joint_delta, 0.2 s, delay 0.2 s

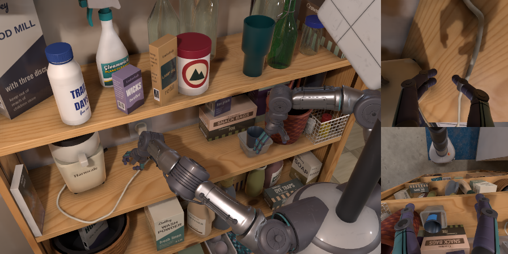R joints 155 -2 52 84 -18 -79 -37, 276 18 184, 0 0 -100, 0 100 0, 83, tips 0 -50 96, 8 49 97, -8 49 97. L joints 124 36 21 60 114 47 -129, 484 406 53, 40 34 -85, -65 -55 -53, 21, tips 0 16 96, 8 -16 96, -8 -16 97. Torso joints 506. Camera -321 538 927, 69 -30 -67, -39 -92 0

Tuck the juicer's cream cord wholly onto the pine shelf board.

R498499499497500499499500 L571522430658420443619497t500498500i500502500m500502500
